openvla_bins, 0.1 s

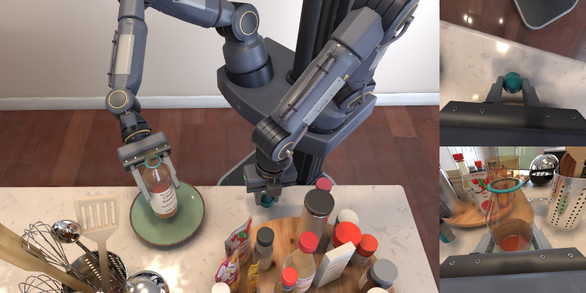R -128 94 845, 44 86 -27, -89 38 -26, 58. L 114 125 932, 3 63 78, 99 -15 8, 33. Camera 850, -3 -63 -78

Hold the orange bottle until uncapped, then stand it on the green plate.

128 128 128 128 128 128 125 128 128 129 128 128 128 0
